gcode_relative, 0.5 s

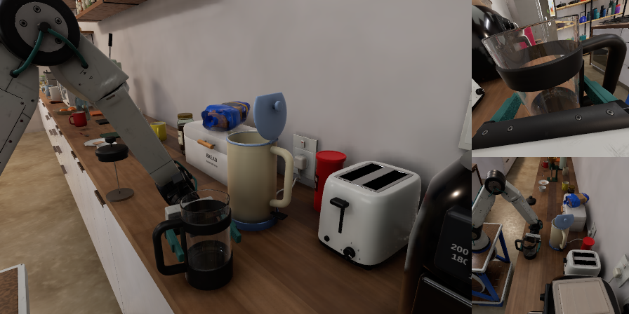R 674 -151 78, -13 -98 -17, -99 14 1, 110. Camera 439 -586 436, 54 77 -34, 81 -58 -2

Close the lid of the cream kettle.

G91 G1 X6.7 Y50.6 Z8.8
